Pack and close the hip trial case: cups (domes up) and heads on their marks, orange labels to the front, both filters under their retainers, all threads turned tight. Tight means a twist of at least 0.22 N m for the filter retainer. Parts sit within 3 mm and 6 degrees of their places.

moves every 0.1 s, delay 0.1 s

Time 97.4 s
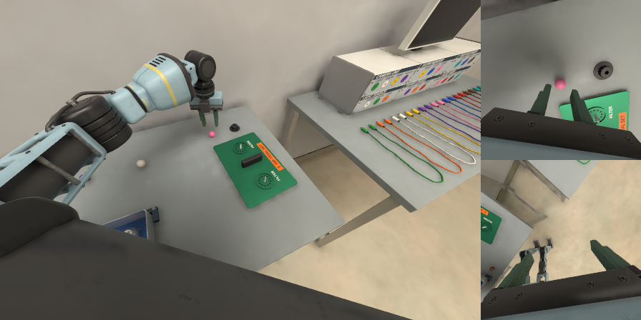C551 R616535277499600501597501476110e631497204 L470603378500600500600500500038e426552315

L499506498
L500512497e497503500
L500521496
L500526497
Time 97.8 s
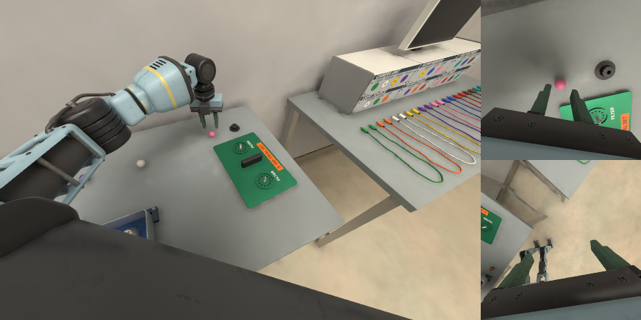C551 R616535277499600501597501476110e631497204 L470606377500600500600500500038e425553315

L500523498
L500514499
L500506500
L500502500
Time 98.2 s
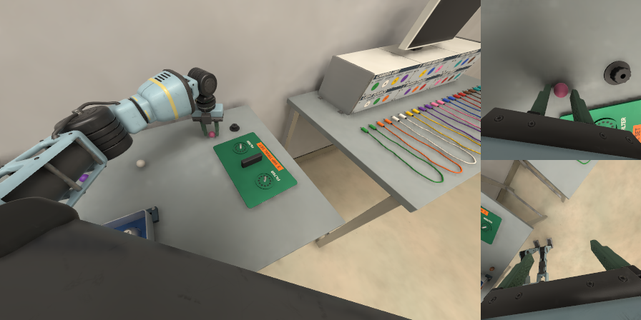C551 R616535277499600501597501476110e631497203 L470615376500600500600500500038e424557314

hold
L500500500500500500462
hold
hold
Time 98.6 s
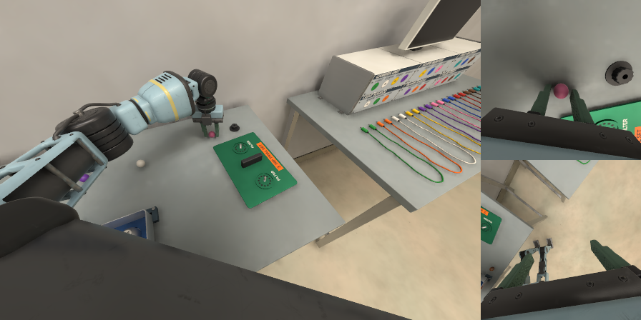C551 R616535277499600501597501476110e631497204 L470615376500600500600500500031e424557314

hold
hold
hold
L500492500
L499482500
